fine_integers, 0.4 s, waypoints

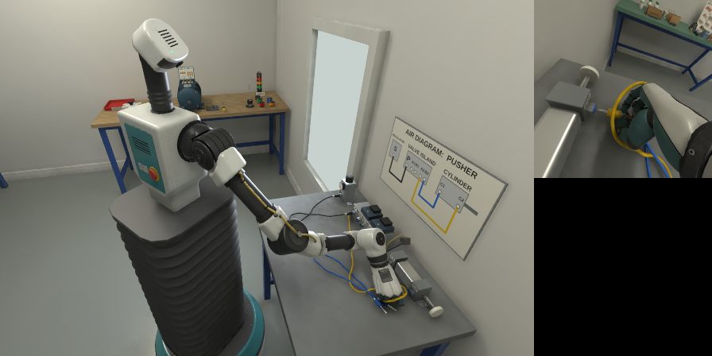R 263 -724 22, 22 -25 -94, -77 -64 -1, 0, tips 17 35 107, 20 54 108, 6 45 63, -10 43 56, -22 42 51. Base. Camera -447 -729 892, 66 51 -55, 61 -79 -1
26261,-72418,2246,26856,-12622,4619,0,1655,3460,10692,2016,5370,10832,633,4491,6262,-1024,4309,5570,-2181,4166,5074,0,0,0

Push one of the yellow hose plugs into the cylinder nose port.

27188,-73088,2513,26848,-12629,4626,13,1911,4734,10017,2127,4277,10161,632,4497,6259,-1050,4250,5578,-2128,4137,5100,-9,-1,-2
